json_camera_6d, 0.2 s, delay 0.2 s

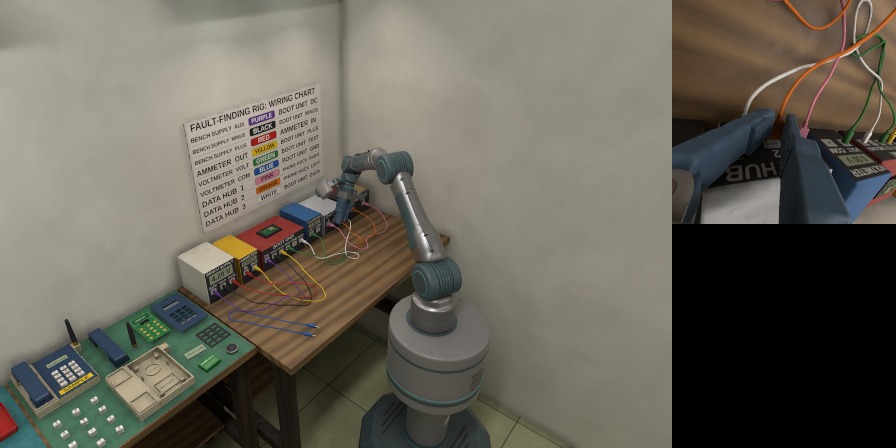R 11 -13 2045, -23 95 22, -61 3 -79, 13. Base. Camera 1087, -1 -86 -51
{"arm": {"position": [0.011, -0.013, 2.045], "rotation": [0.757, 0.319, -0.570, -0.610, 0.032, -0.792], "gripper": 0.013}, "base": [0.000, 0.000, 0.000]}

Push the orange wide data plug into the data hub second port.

{"arm": {"position": [0.004, -0.017, 2.049], "rotation": [0.757, 0.322, -0.568, -0.609, 0.034, -0.792], "gripper": 0.009}, "base": [0.000, 0.000, 0.000]}
